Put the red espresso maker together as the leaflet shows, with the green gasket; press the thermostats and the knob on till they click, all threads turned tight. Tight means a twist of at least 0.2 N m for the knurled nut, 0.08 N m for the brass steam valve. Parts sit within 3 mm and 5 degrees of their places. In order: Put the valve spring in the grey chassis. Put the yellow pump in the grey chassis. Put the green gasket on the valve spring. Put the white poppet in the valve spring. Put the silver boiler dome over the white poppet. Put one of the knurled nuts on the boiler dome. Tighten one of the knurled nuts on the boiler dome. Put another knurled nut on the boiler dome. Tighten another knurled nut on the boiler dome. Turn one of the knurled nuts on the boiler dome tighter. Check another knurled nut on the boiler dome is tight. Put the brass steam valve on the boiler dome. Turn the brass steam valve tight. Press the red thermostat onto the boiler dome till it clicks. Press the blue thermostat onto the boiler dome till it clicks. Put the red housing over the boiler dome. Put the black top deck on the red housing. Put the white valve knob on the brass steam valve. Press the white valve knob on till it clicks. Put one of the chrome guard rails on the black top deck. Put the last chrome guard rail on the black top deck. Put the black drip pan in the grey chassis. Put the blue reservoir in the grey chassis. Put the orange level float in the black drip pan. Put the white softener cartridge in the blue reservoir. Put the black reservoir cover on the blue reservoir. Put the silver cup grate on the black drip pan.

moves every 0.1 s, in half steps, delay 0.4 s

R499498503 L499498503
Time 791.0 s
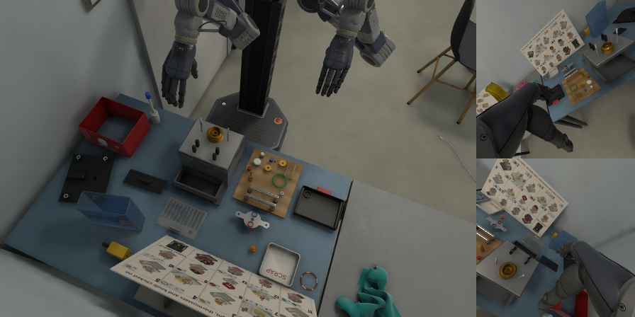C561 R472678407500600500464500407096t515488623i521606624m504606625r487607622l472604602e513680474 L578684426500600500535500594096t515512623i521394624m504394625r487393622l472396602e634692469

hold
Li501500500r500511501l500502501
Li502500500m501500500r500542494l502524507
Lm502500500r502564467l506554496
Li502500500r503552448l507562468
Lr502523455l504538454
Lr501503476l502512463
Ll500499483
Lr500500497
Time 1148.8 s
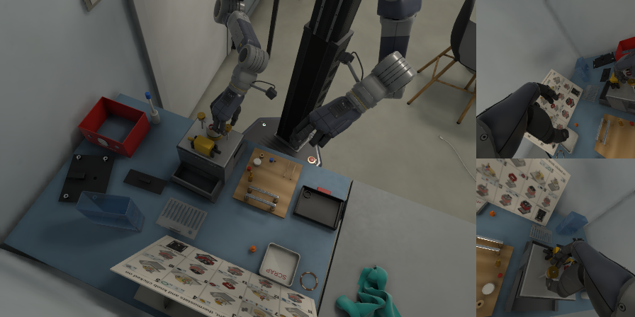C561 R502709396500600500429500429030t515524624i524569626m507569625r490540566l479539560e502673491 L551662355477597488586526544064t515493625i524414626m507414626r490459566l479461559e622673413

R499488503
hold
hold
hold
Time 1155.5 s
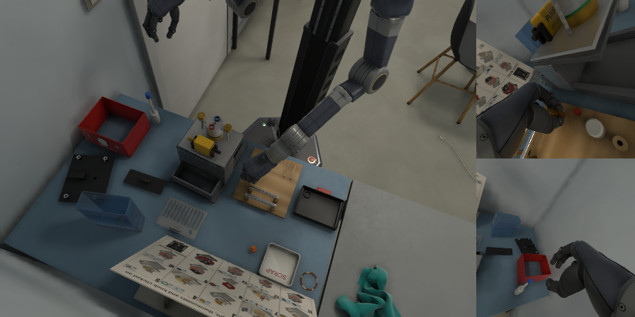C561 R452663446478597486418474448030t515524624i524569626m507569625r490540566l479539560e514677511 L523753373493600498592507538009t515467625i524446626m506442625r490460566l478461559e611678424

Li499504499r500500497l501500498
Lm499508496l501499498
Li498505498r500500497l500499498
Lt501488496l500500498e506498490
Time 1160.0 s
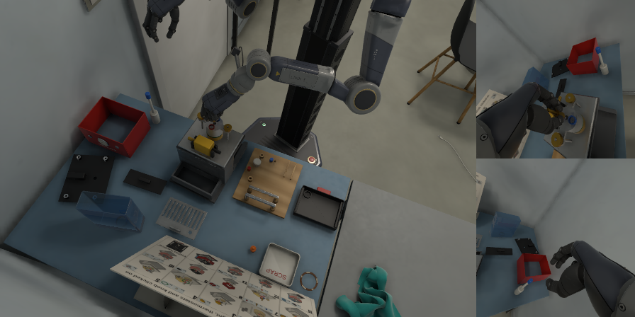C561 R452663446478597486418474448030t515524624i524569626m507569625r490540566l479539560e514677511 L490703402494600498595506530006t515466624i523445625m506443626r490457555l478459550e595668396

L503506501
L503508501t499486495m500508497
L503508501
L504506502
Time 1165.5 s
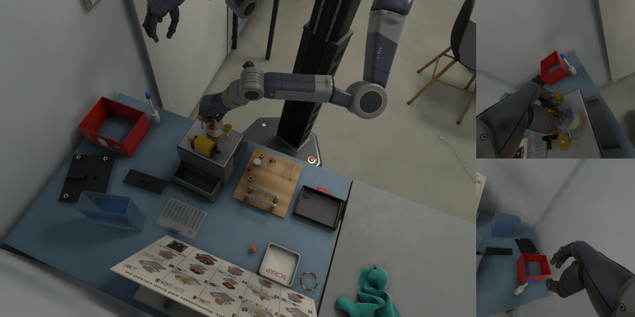C561 R452663446478597486418474448030t515524624i524569626m507569625r490540566l479539560e514677511 L491707402501600500589500454006t516465624i524445625m506443626r490457555l478459550e591656382

L502500499500592500500
L500500500500586500500
L500498500500556500500
hold
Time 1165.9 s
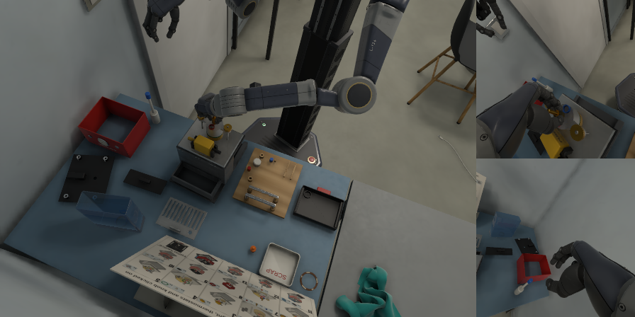C561 R452663447478597486418474448030t515524624i524569626m507569625r490540566l479539560e514678511 L491707402500600500538500407006t516466624i524445625m506443625r490457555l478459550e576647380

Lt498488496m500506498
hold
hold
L500500500500500500500t498490497i499504499m499506498
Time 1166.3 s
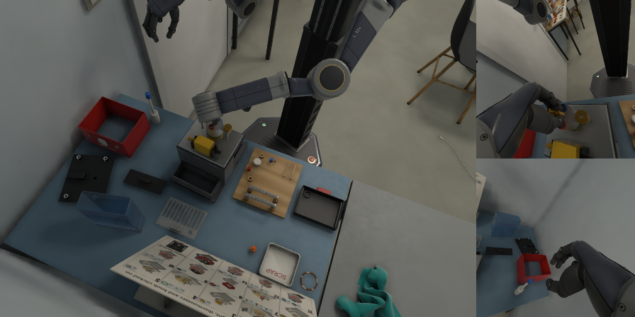C561 R452663447479597486418474448030t515524624i524569626m507569625r490540566l479539560e514678511 L491707402500600500505500400007t516466625i524445625m506444625r490457555l478459550e562641385

Lt499496499i500502499m500503499
Lt500501500i500499500m500499500
Lt500502500i500498500m500498500
Lt500503500i500497500m500497500
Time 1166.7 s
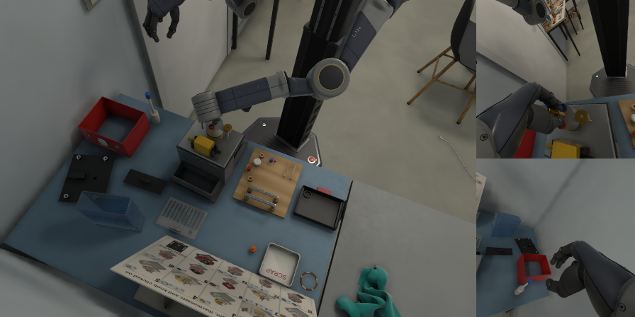C561 R452663447478597486418474448030t515524624i524569626m507569625r490540566l479539560e514677511 L491707402500600501505501400007t516466625i524445625m506443626r490457555l478459550e562641385

Lt499504500i500496500m500496500
Lt499505500i500493500m500494500r500502504l500501503
Lt499502500r500501503
Lm500497499r500502507l501502506
Lr500501504l501501503
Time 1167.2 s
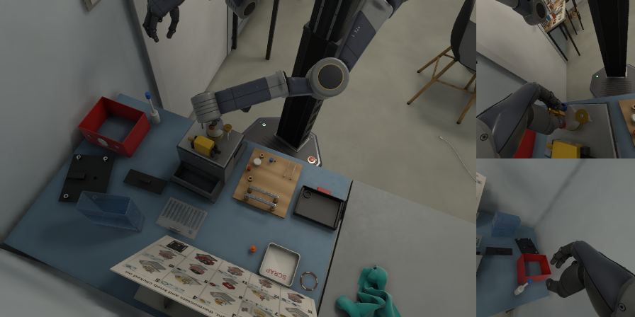C561 R452663446479597486418474448030t515524624i524569626m507569625r490540566l479539560e514677511 L490707402500600501505501400013t516469625i524442625m506441626r490457555l478459550e562641385

hold
Lr500500502l500500502
hold
L504500502500494500500r500500502
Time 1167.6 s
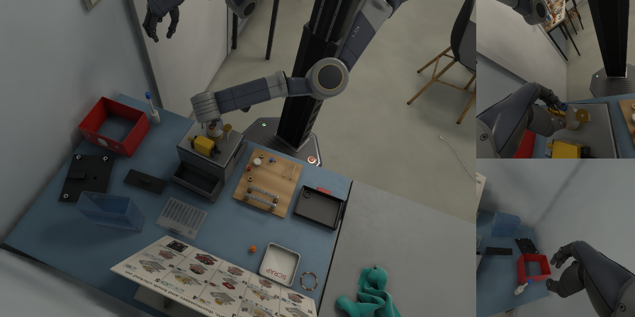C561 R452663447478597486418474448030t515524624i524569626m507569625r490540566l479539560e514678511 L490707402500600500505500400021t516472625i524436626m506435626r490459561l478460555e562641385

L504500502500484500500r500500502l500500502e516502488
L504500500498454501500r500500502
L505498497498418501500
L504498500500402500500t500499500l501500501
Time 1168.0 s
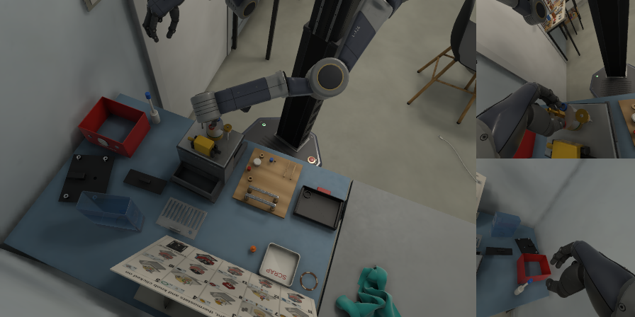C561 R452663447479597486418474448030t515524624i524569626m507569625r490540566l479539560e514678511 L490707402500600500506500400021t515471625i524435626m506435625r490459564l478461558e562641385

L504498502500400500500e588540494
L503498505500404500500
R501500502 L503498505501412502500
L500498504501416502500
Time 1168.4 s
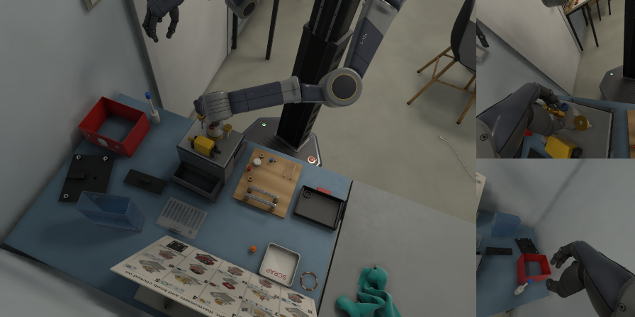C561 R452663446479597486418474448030t515524624i524569626m507569625r490540566l479539560e514678511 L491707401500600499557499418021t516471625i524435626m506435625r490459566l478461559e579649380

L499498503500416500500
L501498502500412500500
L501500502500406500500
L501500502499400498500e469534559
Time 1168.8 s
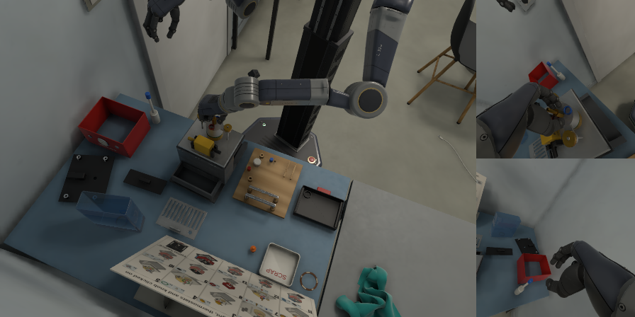C561 R452663446479597486418474448030t515524624i524569626m507569625r490540566l479539560e514677511 L491707402500600500594500466020t516471625i524435626m506435625r490459566l479461560e592657383

L503502501499396498500
L502502499499394498500e429504538
L503502501498394497500
L502500499498398497500
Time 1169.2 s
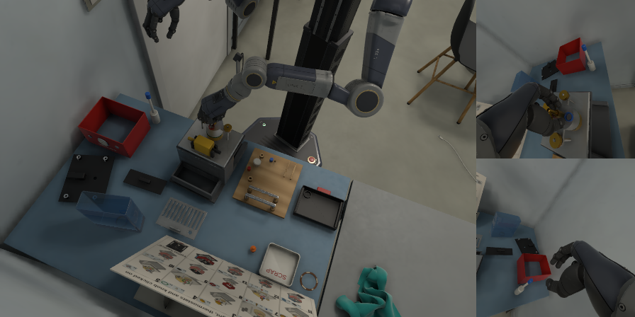C561 R452663446478597486418474448030t515524624i524569626m507569625r490540566l479539560e514677511 L491706402500600501591500543020t516471625i524435626m506435625r490459566l479461560e591666395

L504500502499430498500
L505500504499472498500
L505500502
hold
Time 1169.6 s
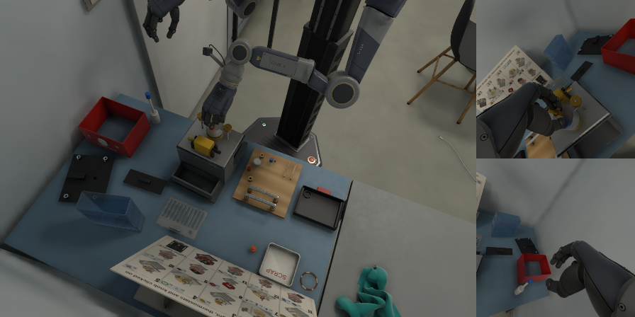C561 R452663446479597486418474448030t515524624i524569626m507569625r490540566l479539560e513677511 L490707402499600501533499594020t516471625i524435626m506435625r490459566l479461560e574665403

hold
hold
hold
hold
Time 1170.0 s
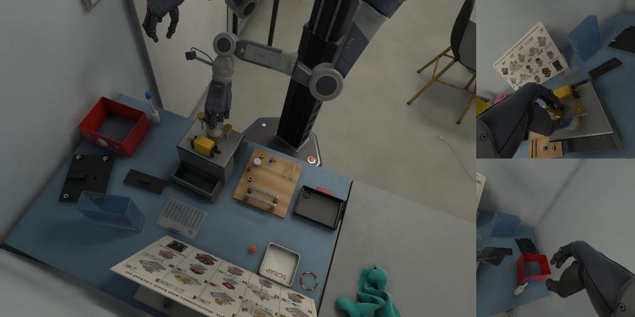C561 R452663447479597486418474448030t515524624i524569626m507569625r490540566l479539560e514677511 L490707402499600500521500598020t516471625i524435626m506435625r490459566l479461560e571664405

hold
hold
hold
hold
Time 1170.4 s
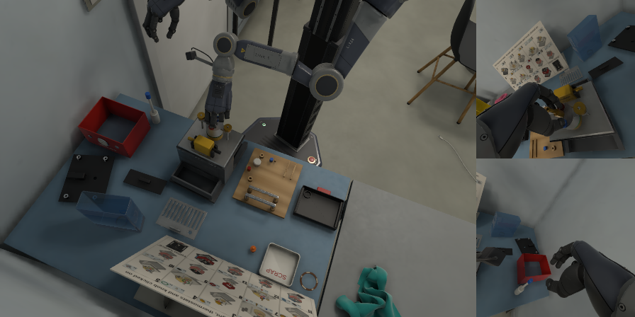C561 R452663447479597486418474448030t515524624i524569626m507569625r490540566l479539560e514677511 L490707402500600500521500598020t516471625i524435626m506435625r490459566l479461560e571664405

hold
hold
hold
Lt499494500i500506500m500505500
hold
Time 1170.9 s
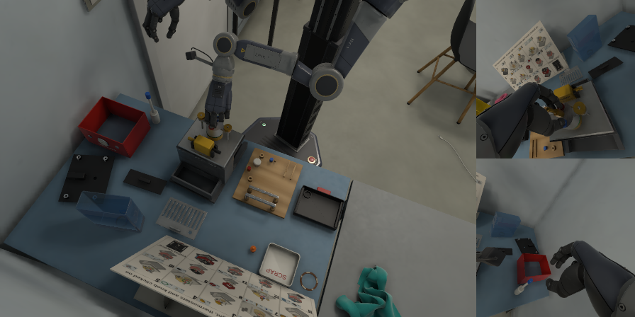C561 R452663447479597486418474448030t515524624i524569626m507569625r490540566l479539560e514677511 L490707402500600500521500598020t516471625i524435626m506435625r490459566l479461560e571664405

Lt500494500i500506500m500505500
L503498501500502500500t500494500i500506500m500505500
L503498501500508500500t500498499i499502499m500501500
L503500501500520500500t501493498i499503499m500502499l500500499
L503500501500554500500t501489496i498504498m499504498r500500497l500500497e546508476
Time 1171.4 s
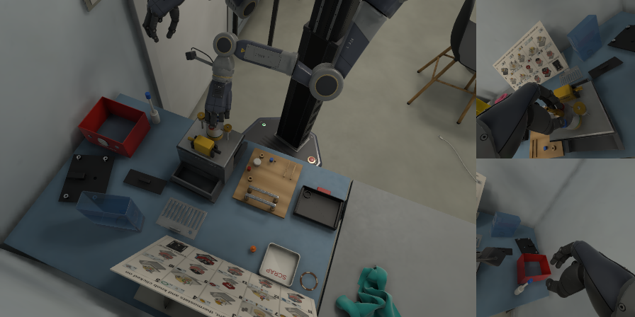C561 R452663446479597486418474448030t515524624i524569626m507569625r490540566l479539560e514677511 L490707402500600500521500598011t515466625i524440626m506439625r490459566l479461560e571664405

L503500501500588500500t501487496i499506498m499505498
L504498500501602502500m500505498r500500497e582512467
L503498498501604502500t500490496m500504498r500500497l501499498
L502498499499604503500t500489496l501499498e554484453
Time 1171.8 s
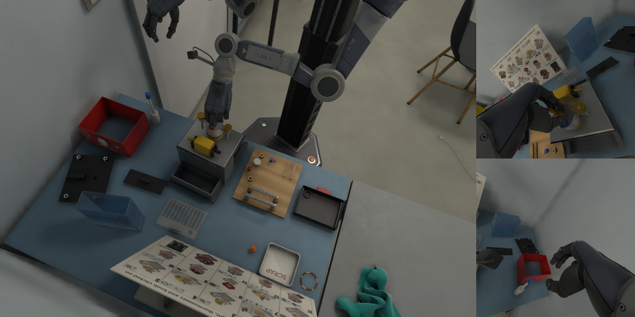C561 R452663447479597486418474448030t515524624i524569626m507569625r490540566l479539560e514677511 L490707402501600500542499591008t515464625i524442626m506441625r490459565l479461559e576665402

L500498500499602503500t499490496r500500497l501499498
L500498500500596500500r500500497l500500498
L500498500500590500500l500500498
L500498500500588500500r500499497l500500498
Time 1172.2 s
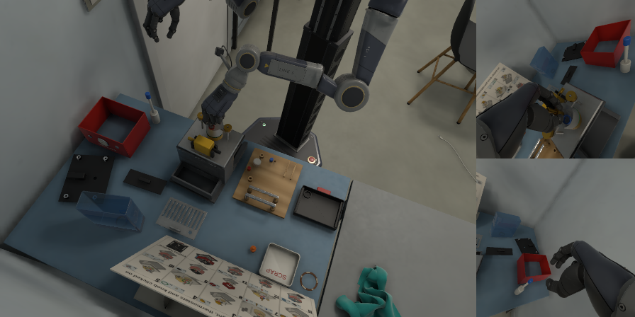C561 R452663446478597486418474448030t515524624i524569626m507569625r490540566l479539560e514677511 L491707402501600500590499543007t516463624i524443625m506441625r490459562l479460556e592665394

L500498500502588499500
L500498500502588499500t498489497l500499498
L498498501500594500500
L498498501500600500500r499499499
